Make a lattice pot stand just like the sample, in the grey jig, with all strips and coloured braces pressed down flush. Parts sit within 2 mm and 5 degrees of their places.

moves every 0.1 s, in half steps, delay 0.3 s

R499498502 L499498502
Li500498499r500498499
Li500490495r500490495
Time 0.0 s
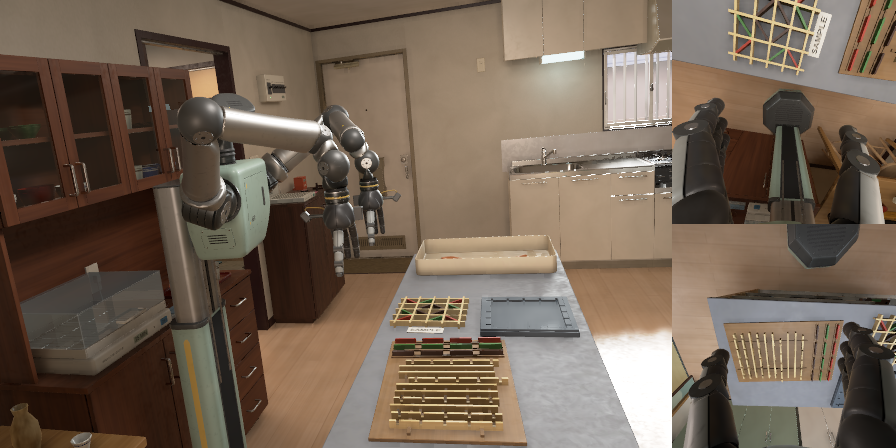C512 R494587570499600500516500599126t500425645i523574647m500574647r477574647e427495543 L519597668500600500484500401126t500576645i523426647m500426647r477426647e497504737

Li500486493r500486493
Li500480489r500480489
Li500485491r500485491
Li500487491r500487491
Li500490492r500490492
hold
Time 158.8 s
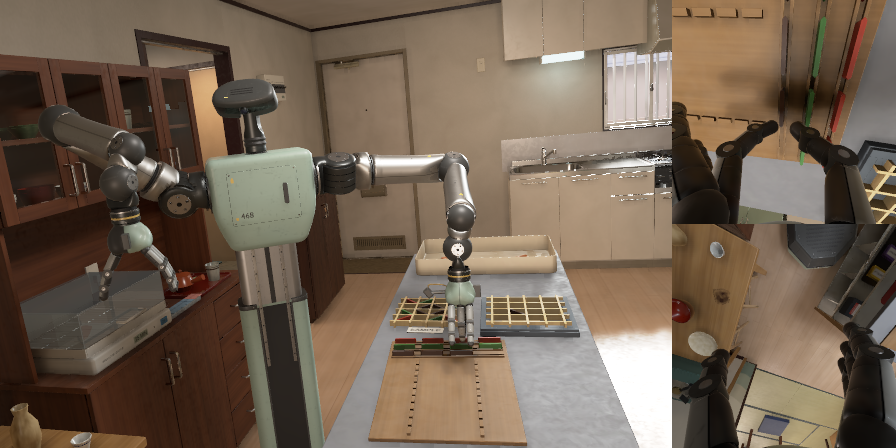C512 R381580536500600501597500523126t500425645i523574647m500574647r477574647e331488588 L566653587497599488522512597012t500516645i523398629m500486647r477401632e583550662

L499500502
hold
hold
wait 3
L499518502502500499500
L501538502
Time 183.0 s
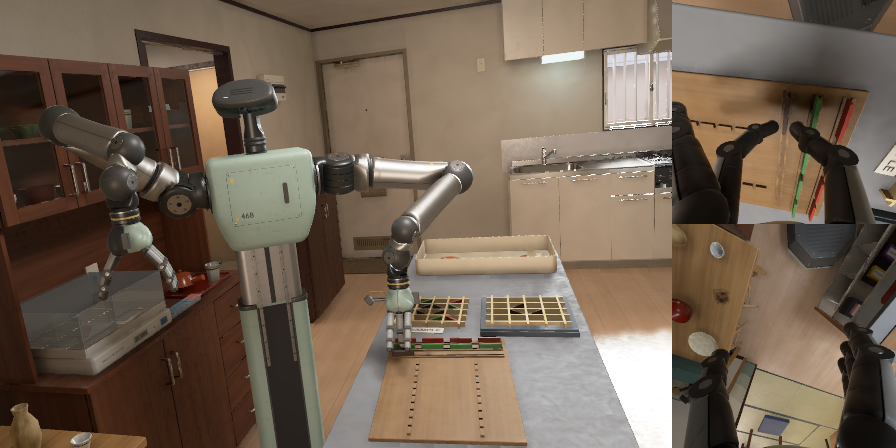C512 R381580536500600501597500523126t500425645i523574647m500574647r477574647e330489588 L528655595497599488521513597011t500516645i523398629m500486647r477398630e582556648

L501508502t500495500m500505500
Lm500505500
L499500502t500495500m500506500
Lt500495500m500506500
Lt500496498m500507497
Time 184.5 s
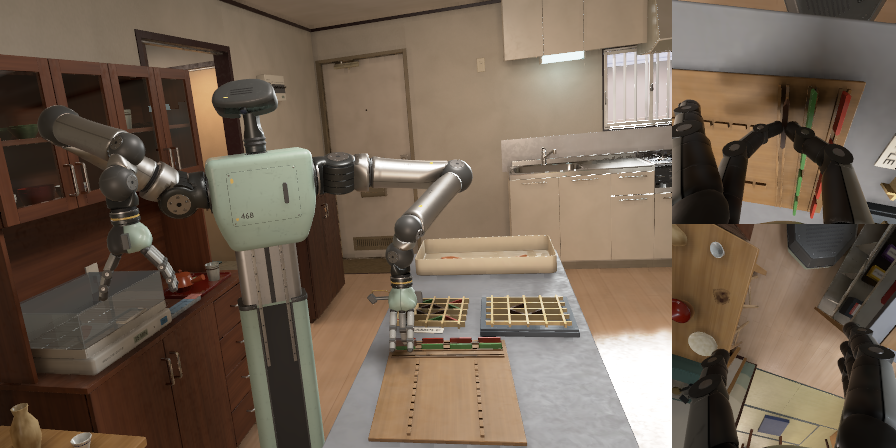C512 R381580536500600501597500523126t500425645i523574647m500574647r477574647e330489588 L533652598497599489526512596000t500510644i523409638m500492646r477410640e583552658

L614498558500526500500i500501500
L613498556500526500500i500499499e482478572
L613498556500526500500e483484560
L613498556499526498500e485488546
L611498556499526498500
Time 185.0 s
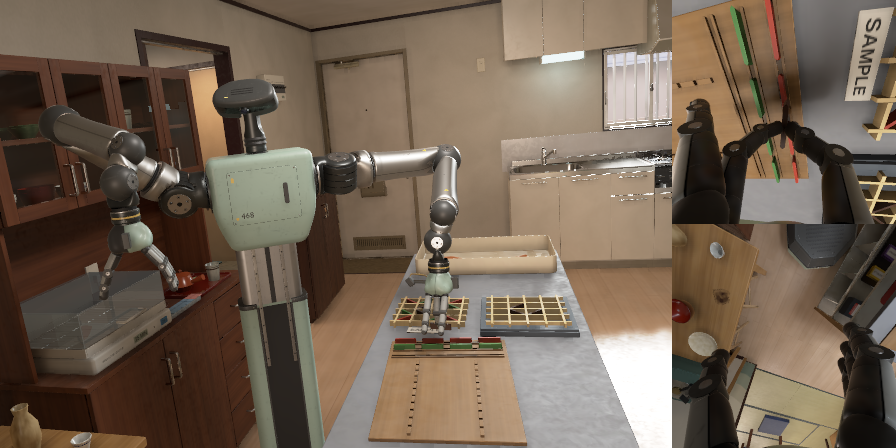C512 R381580536500600501597500523126t500425645i523574647m500574647r477574647e330489588 L564651613494599490547512587000t500510644i523414642m500492646r477412641e579543685

L612498558499526498500
L613498556499526498500
L612498554499524498500
L613498556499526498500
L609498555501526498500
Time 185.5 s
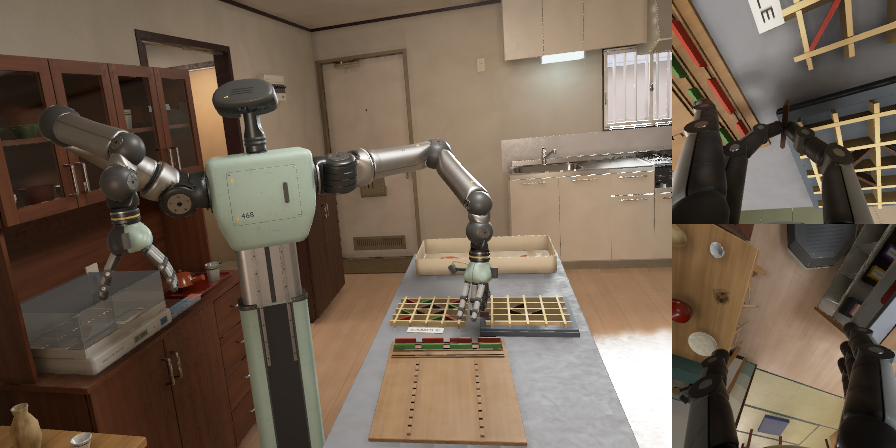C512 R382580536500600501597500523126t500425645i523574647m500574647r477574647e330488587 L595651628492599490567512573000t500510644i523416643m500492646r477411640e576540693

L601496549501522498500
L589496544500520500500
L574500538499518498500
L557504529499514498500
L534508521501508498500
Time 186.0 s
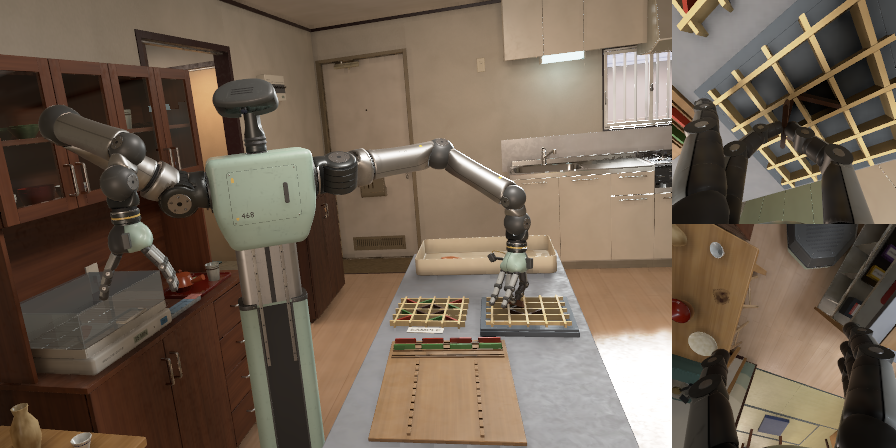C512 R382580536500600501597500523126t500425645i523574647m500574647r477574647e330488587 L625651642491599492582512556000t500510644i523416643m500492646r477411640e580542684

L516512512501504498500
L506508506
hold
hold
hold
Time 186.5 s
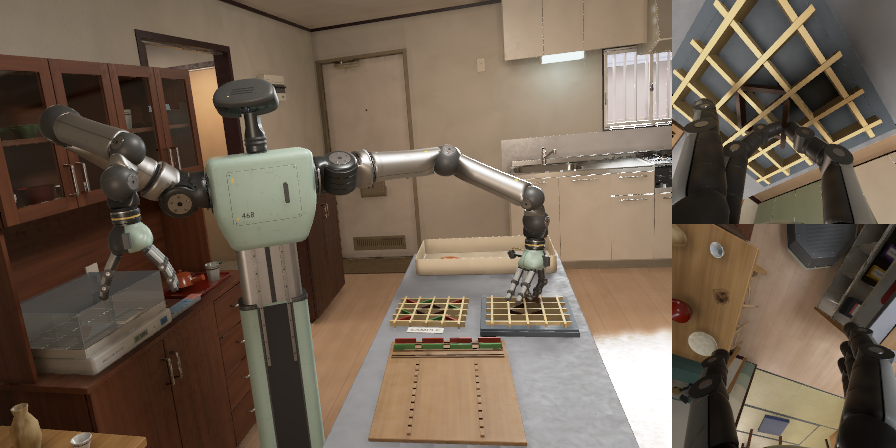C512 R382580536500600501597500523126t500425645i523574647m500574647r477574647e330488587 L637654647491599493587512548000t500510644i523416643m500492646r477411640e581545677

hold
L496498499
hold
hold
hold
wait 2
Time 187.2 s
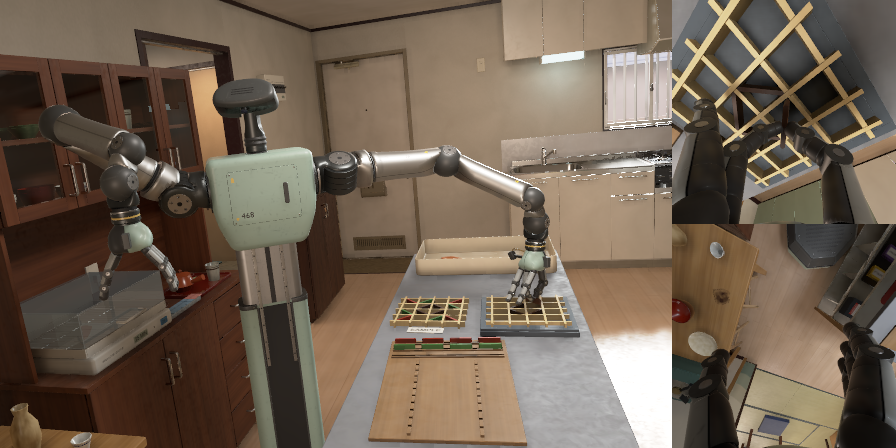C512 R382580536500600501597500523126t500425645i523574647m500574647r477574647e330488587 L637654647491599493587511548000t500510644i523416643m500492646r477411640e581545677

hold
L498498501505500503500
L499502498513502509500
L499506496516502510500
L497508497
L498506499
L496502501
L498500501
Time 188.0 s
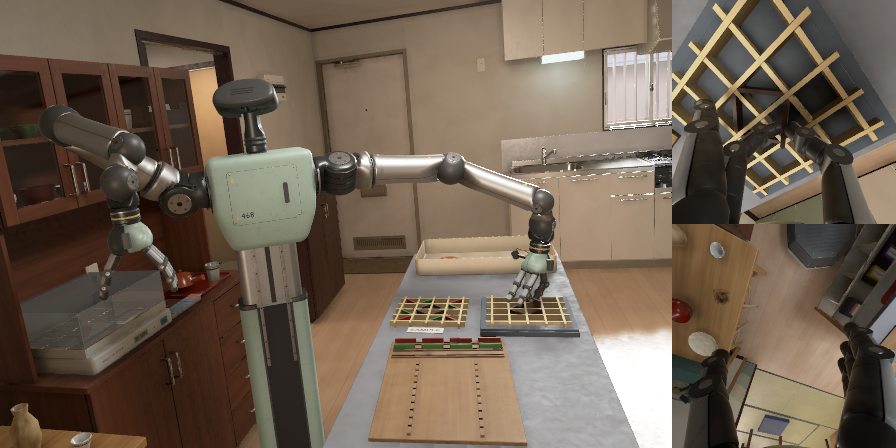C512 R382580535500600501597500523126t500425645i523574647m500574647r477574647e330488587 L637656646486599501587512548000t500510644i523416643m500492646r477411640e583551667

L499504502495500497500
L497508503490500495500
L497506505492500494500
L497506503493500496500
L495508504495500497500
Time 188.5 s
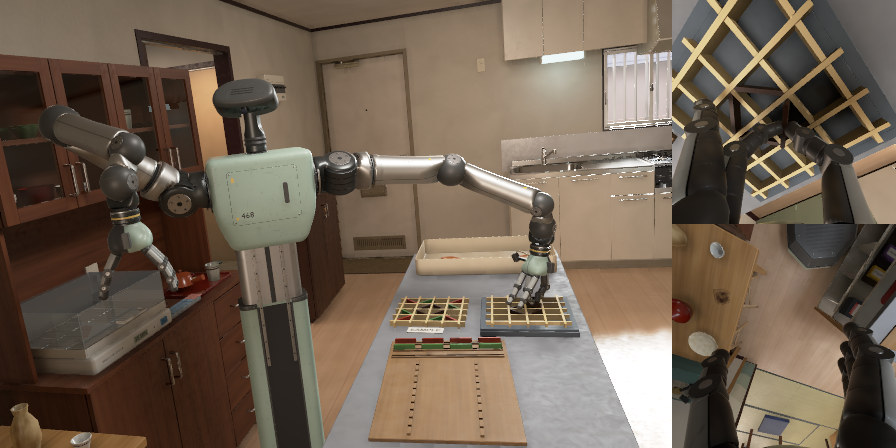C512 R382580536500600501597500523126t500425645i523574647m500574647r477574647e330488587 L637657646487599498587512548000t500510644i523416643m500492646r477411640e583550670

L497508503
L498508501498500499500
L498508501
L497504503
L496500501
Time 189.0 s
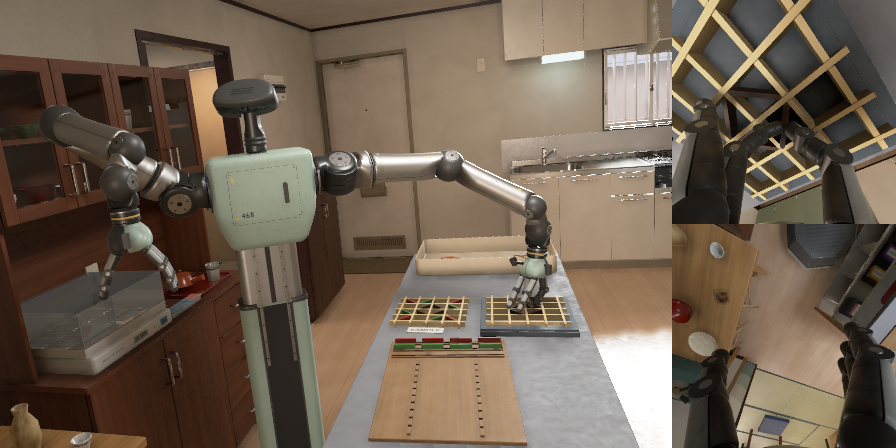C512 R382580536500600501597500523126t500425645i523574647m500574647r477574647e330488587 L637660647489599494587512547000t500510644i523416643m500492646r477411640e582549673

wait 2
L498498501t500490496i500498499m500516492
L498496501t500501500i500499500m500501500
Lm500499500
hold
Lt500500499i500501500m500500499
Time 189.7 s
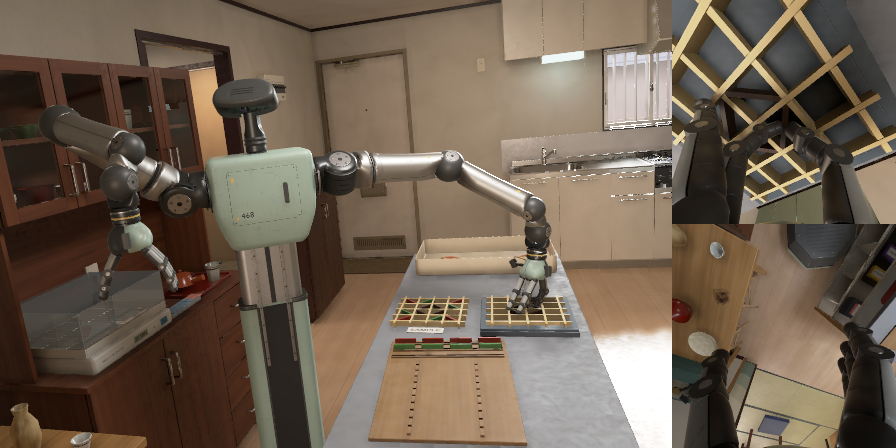C512 R382580536500600501597500523126t500425645i523574647m500574647r477574647e330488587 L637661647490599494587512547000t500510644i523416643m500492646r477411640e582549673

Lt500501500i500499500m500499500
Lt500504500i500498499m500496500r500498498
Lt500504500i500496498
Li500498499
Li500499499
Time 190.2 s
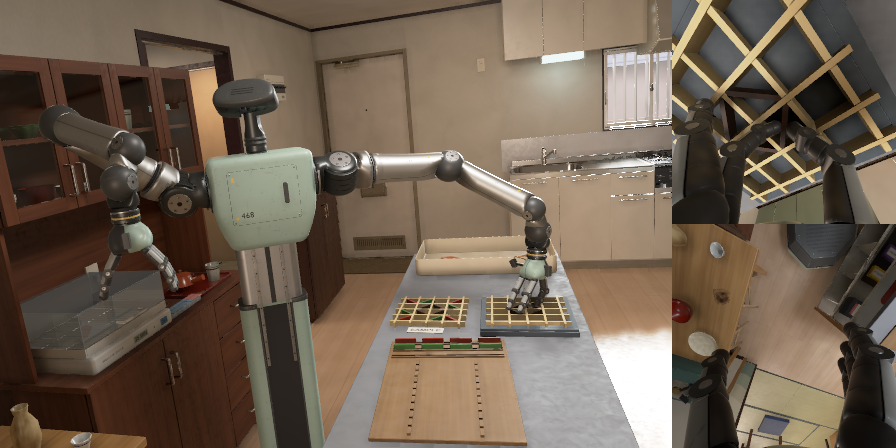C512 R382580536500600501597500523126t500425645i523574647m500574647r477574647e330488587 L637661647490599494587512547005t500512644i523416643m500489647r477411640e582549673

hold
hold
L499498502t500502501m500501500
hold
Lt500503501
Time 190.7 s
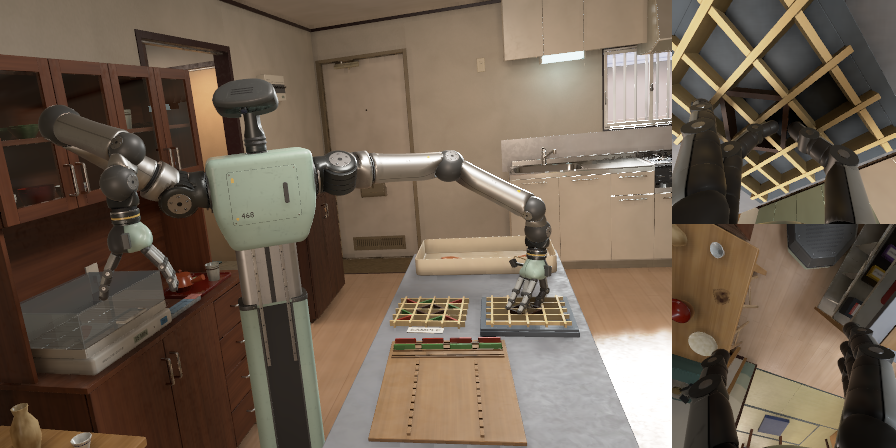C512 R381580536500600501597500523126t500425645i523574647m500574647r477574647e330488587 L637661647490599494587512547010t500514644i523416643m500486647r477414642e582549673

L499498502
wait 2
L499484502
L496468499500498500500
L484456488500492500500t500501501i500493496r500492494
L468452476500486500500t500499500i500488492m500499500r500493495
L441466451500472500500i500484489r500487490
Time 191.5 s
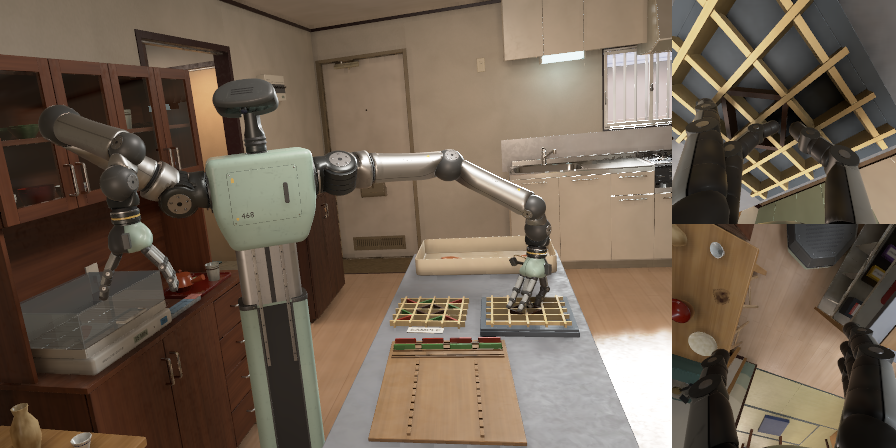C512 R382580536500600501597500523126t500425645i523574647m500574647r477574647e330488587 L637657647490599494587512548011t500516645i523417644m500487647r477414642e582547674

L418484429500460500500t500499500i500488491r500490493e491488534
L406496416500454500500i500493495e493498525
L405498414500450500500i500496497
L404500416501450502500i500496497r500496497
L408498417499452502500i500495496r500496496
